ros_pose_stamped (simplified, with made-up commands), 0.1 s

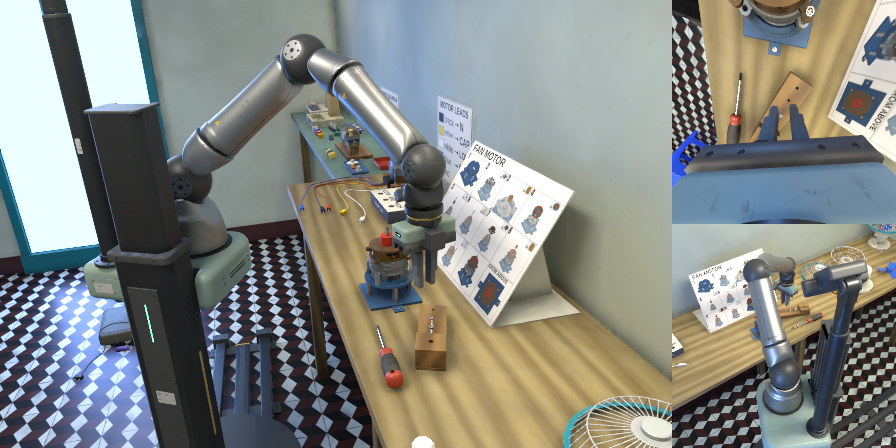R -64 -554 108, 1 0 -100, 68 -73 1, 16. Base. Camera -994 -691 610, 88 29 -38, 29 -96 -7
pose: {position: {x: -0.0639, y: -0.5537, z: 0.1080}, orientation: {x: 0.931, y: 0.366, z: 0.003, w: 0.002}}
gripper: {position: 0.0160}
base: {forward: 0.0000, left: 0.0000, turn_left: 0.000}

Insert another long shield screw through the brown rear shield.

pose: {position: {x: -0.0842, y: -0.5638, z: 0.0925}, orientation: {x: 0.904, y: 0.428, z: 0.001, w: 0.002}}
